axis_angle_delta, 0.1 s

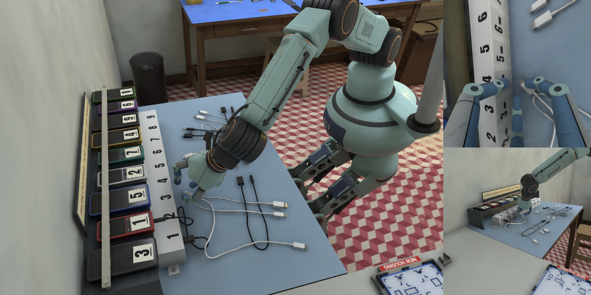R 610 263 40, 46 -35 -82, -65 50 -58, 31, tips 0 -24 146, 20 11 146, -21 12 146. Base. Camera 659 833 672, -18 -73 -66, -97 24 0

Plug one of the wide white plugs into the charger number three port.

position: -0.3 0.1 -1.1; rotation: -0.57 -0.82 0.00 3.1; gripper: 3.1; thumb: 0.0 0.0 0.0; index: 0.0 0.0 0.0; middle: 0.0 0.0 0.0
base: 0.0 0.0 0.0
